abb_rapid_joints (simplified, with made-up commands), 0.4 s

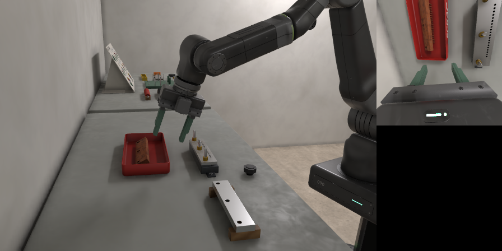R joints 8 40 69 -10 54 -75, 673 -179 117, 27 -17 -95, -91 29 -31, 62. Torso joints 346. Base. Camera 987 510 391, -45 -84 -31, -88 47 2
MoveAbsJ [7.8,40.2,69.4,-9.7,53.7,-74.9], v10, fine, tool0;
g_MoveTo 61.9;
Set_torso [346.2];
Set_base [0.0,0.0,0.0];

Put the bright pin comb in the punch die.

MoveAbsJ [3.9,35.5,74.5,8.0,52.4,-79.5], v300, fine, tool0;
Set_base [0.1,0.0,0.0];
